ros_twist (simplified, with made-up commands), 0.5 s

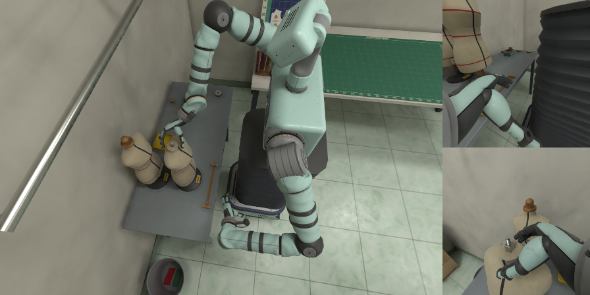R 431 161 388, -10 76 -65, 99 9 -5, 67, tips 13 0 105, 18 78 106, 4 80 106. L 143 296 128, -46 -49 -75, -73 68 0, 81, tips 12 24 95, 18 -102 96, 3 -102 98. Base. Camera 155 519 1134, 10 -45 -89, -99 -16 -2

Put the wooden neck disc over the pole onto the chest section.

right_twist: {linear: {x: 0.006, y: -0.040, z: 0.034}, angular: {x: 0.00, y: 0.00, z: 0.00}}
right_gripper: {position: 0.070}
right_thumb: {thumb_x: 0.000, thumb_y: 0.000, thumb_z: 0.000}
right_index: {index_x: 0.000, index_y: 0.000, index_z: 0.000}
right_middle: {middle_x: -0.002, middle_y: -0.001, middle_z: 0.000}
left_twist: {linear: {x: 0.000, y: 0.000, z: 0.000}, angular: {x: 0.00, y: 0.00, z: 0.00}}
left_gripper: {position: 0.081}
left_thumb: {thumb_x: 0.000, thumb_y: 0.000, thumb_z: 0.000}
left_index: {index_x: 0.000, index_y: 0.000, index_z: 0.000}
left_middle: {middle_x: 0.000, middle_y: 0.000, middle_z: 0.000}
cmd_vel: {linear: {x: 0.000, y: 0.000}, angular: {z: 0.000}}
